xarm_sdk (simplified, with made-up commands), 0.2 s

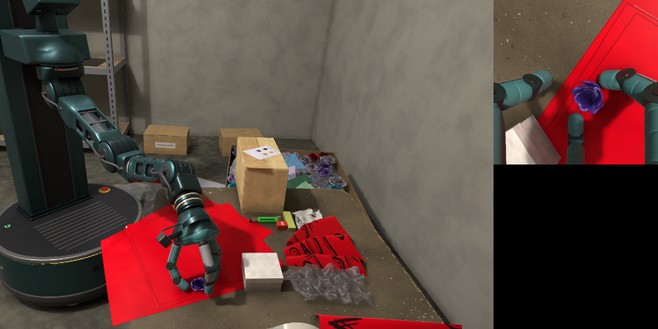R 814 -111 506, 38 -16 -91, -84 36 -41, 56, tips 0 -36 152, 32 18 152, -31 18 152. Camera 1221 -540 1064, -54 73 -42, 78 62 8
arm.set_servo_cartesian([813.8, -110.9, 505.8, -155.8, 0.1, -113.0])
arm.set_gripper_position(322)
arm.move_thumb(0.0, -36.1, 152.5)
arm.move_index(31.6, 18.2, 152.1)
arm.move_middle(-31.5, 18.2, 152.1)

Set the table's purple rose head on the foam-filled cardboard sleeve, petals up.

arm.set_servo_cartesian([813.9, -110.8, 504.5, -155.8, 0.1, -113.0])
arm.set_gripper_position(321)
arm.move_index(31.5, 18.6, 152.1)
arm.move_middle(-31.4, 18.6, 152.1)
